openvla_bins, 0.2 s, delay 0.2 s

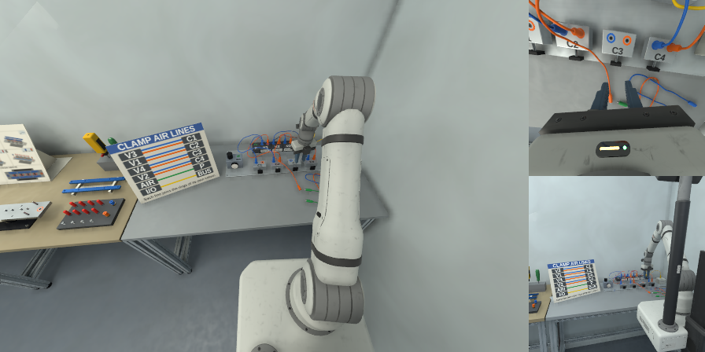R 184 -85 908, -1 62 79, 95 -24 20, 29. Base. Camera 755, 0 -65 -76

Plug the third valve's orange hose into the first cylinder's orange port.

127 146 125 101 135 124 68 128 128 128
